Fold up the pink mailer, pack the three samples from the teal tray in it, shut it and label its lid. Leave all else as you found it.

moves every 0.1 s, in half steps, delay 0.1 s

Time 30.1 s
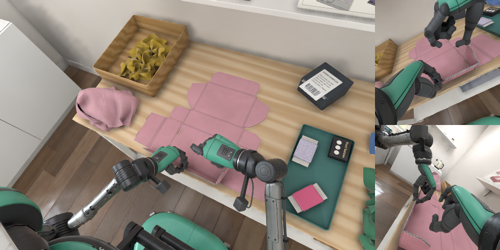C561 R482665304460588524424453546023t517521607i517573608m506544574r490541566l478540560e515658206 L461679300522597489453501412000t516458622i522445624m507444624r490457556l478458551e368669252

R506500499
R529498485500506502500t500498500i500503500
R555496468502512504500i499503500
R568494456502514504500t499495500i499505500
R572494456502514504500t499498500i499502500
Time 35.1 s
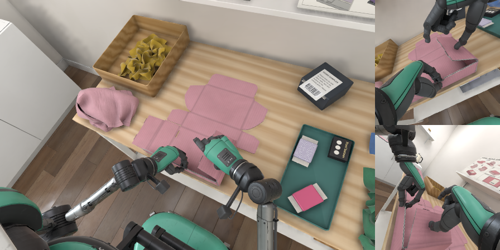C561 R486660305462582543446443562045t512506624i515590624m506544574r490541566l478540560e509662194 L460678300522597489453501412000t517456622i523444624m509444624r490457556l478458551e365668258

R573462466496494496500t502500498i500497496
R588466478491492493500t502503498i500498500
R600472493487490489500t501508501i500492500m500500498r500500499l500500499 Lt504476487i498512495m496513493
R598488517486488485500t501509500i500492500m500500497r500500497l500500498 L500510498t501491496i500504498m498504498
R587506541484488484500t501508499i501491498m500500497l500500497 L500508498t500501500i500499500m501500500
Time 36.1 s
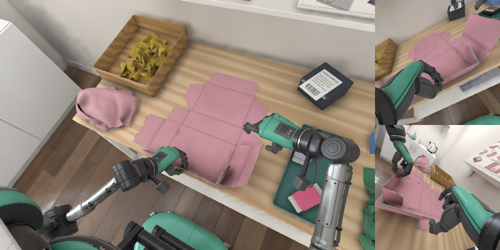C561 R524661316475595519426469560038t515510615i515582613m506544574r490541566l479539560e529643222 L460678299521597489453500412003t517460622i523443624m509442624r490457556l478458551e365668258

R497596528488494481500t500508497i501494498m500500499r500500499l500501499 L500488496t499508502i500494501m499494501l500501503
R485608514488496483500t501514497i502488497m500500497r500500497l500500498 L498472496t499511502i501494501m499494501r500503504l500501504
R483606508490498483500t500501500i500499500m499500500r500500501l500501500 L498456498m498496501r500501506l501502503
R488590503t501505497i501495496m500500499r499500500l500500499 L498448498t499507500i501496500m498495500l501502504
R494566503499500494500t500495497i499506499m500500502r500500502l500500501 L500452500500502500500t500503500i500498500m498498500r500500504l501501504
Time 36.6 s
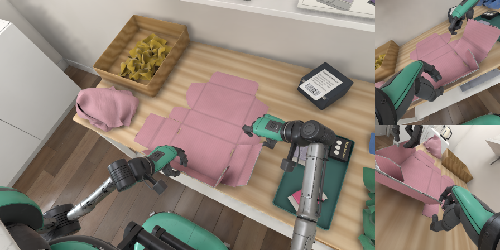C561 R523686321489599507420487558023t516520609i516573608m506544573r490540565l479539559e524644228 L460671299521597489453500412022t515471624i524434625m508434625r490460562l478460555e369668259

R498534500500500498500r500500501 L501466506502512502500t500504500i500496500m499496500r500500502l500500503
R500512500 L501480512504524502500r500500502
L500492514504534502500t500504500i500496500m500497500l500500501
L500498514506538503500t500504501i500497500m500497500
L500500516506540503500
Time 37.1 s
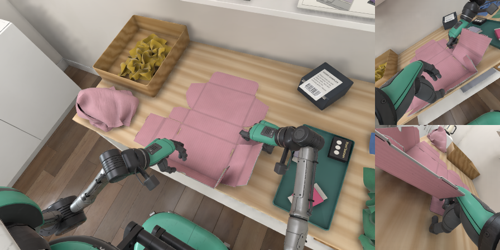C561 R523692321490599507420488558029t516517607i516578607m506544574r490540566l479539559e523645229 L460665301518598488438502422032t515477624i524429625m507429625r490460566l478461559e369667267

L502502518506540503500t500503500i500497500m500497500
L502502518506540501500t500502500
L502504518506538501500t500502500i500498500m500498500
L500504518506538501500t500502500i500498500m500498500
L502502518508540501500t500503500i500498500m500497500
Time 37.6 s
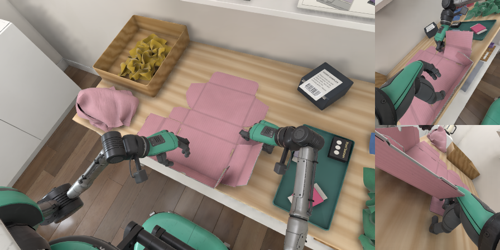C561 R523692321490599507420488558029t516517607i516578607m506544574r490540566l479539559e523645229 L460666305511599489414504449040t515481624i524426625m507426625r490460566l478461559e366664276

L502502518508540503500i500498500
L502502518506538503500t500502500i500498500m500498500
L500504518506538503500t500502500i500498500
L500504516506540501500t500502500i500497500m500498500
L502504516506540501500t500502500
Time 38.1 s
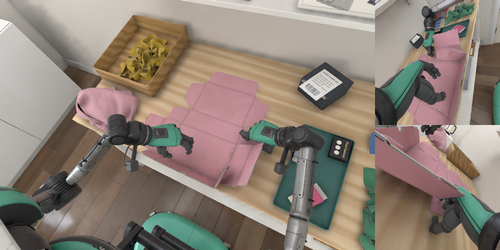C561 R523692321490599507420488558029t516517607i516578607m506544574r490540566l479539559e523645229 L460667310505600492402504482046t515484624i524423625m507423625r490460566l478461559e366659285

L502504516506540503500t500502500i500498500m500498500
L502506514506538503500t500502500i500498500m500498500
L502508514506538503500t500503500i500498500m500498500
L502508514506538501500i500498500m500498500
L504510514506536501500t500502500i500498500m500498500
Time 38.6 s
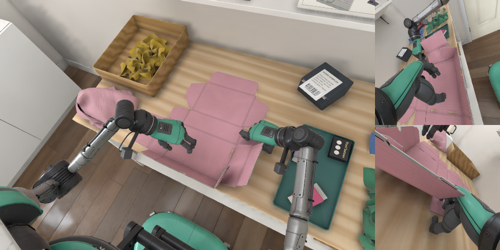C561 R523692321490599507420488558029t516517607i516578607m506544574r490540566l479539559e523645229 L460669314501600497402501518052t515487624i524419625m507420625r490460566l478461559e369655292

L504520518504522502500t500504500i500496500m500496500
L507530525t500502500i500498500m500498500
L509538525t500505500i500495500m500495500
L508544521500500500500t501502500i500498500m500498500
L508548515t501505500i500495500m500495500
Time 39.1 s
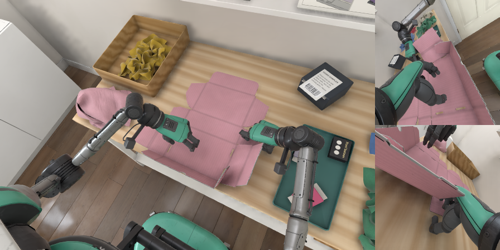C561 R523692321490599507420488558029t516517607i516578607m506544574r490540566l479539559e523645229 L462676320500600500405500531061t514491624i524415625m507415625r490460566l478461559e371654294

L507550513
L505550508
L502550504t500502500
L500534500
hold
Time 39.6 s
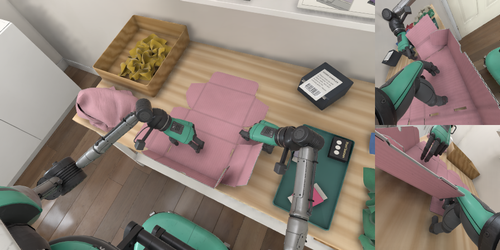C561 R523692321490599507420488558029t516517607i516578607m506544574r490540566l479539559e523645229 L463689322500600499405500531069t515495624i524411625m507411625r490460566l478461559e371656291

hold
hold
Lm499499500
L498500500
hold
hold
Lm500500501
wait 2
L500504500
L500510500
